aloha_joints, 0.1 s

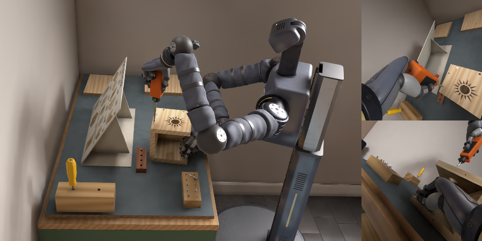R joints 68 -1 -107 112 -25 -60 94, 350 268 39, 41 63 -66, 35 55 75, 0, tips 14 53 121, 22 57 126, 3 56 127, -12 51 122, -28 49 109. L joints 106 62 -59 100 94 -97 18, 485 300 339, 3 1 -100, -92 38 -3, 33, tips 29 -21 124, 22 -72 125, 5 -66 124, -10 -43 56, -22 -42 51. Torso joints 621. Base. Camera 60 1582 1093, 20 -81 -55, -95 -29 8
[1.858, 1.085, -1.024, 1.745, 1.637, -1.695, 0.311, 0.35, 0.029, -0.021, 0.124, 0.022, -0.072, 0.125, 0.005, -0.066, 0.124, -0.010, -0.043, 0.056, -0.022, -0.042, 0.051, 1.190, -0.017, -1.859, 1.950, -0.431, -1.045, 1.641, 0.00, 0.014, 0.053, 0.121, 0.022, 0.057, 0.126, 0.003, 0.056, 0.127, -0.012, 0.051, 0.122, -0.028, 0.049, 0.109, 0.621, 0.000, 0.000, 0.000]

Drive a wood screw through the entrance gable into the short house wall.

[1.827, 1.099, -1.037, 1.751, 1.634, -1.676, 0.292, 0.19, 0.020, -0.054, 0.113, 0.022, -0.053, 0.121, 0.005, -0.054, 0.120, -0.010, -0.043, 0.056, -0.021, -0.041, 0.051, 1.186, -0.021, -1.863, 1.928, -0.415, -1.026, 1.648, 0.00, 0.016, 0.051, 0.122, 0.021, 0.050, 0.124, 0.004, 0.048, 0.124, -0.013, 0.048, 0.121, -0.028, 0.049, 0.109, 0.619, 0.000, 0.000, 0.000]
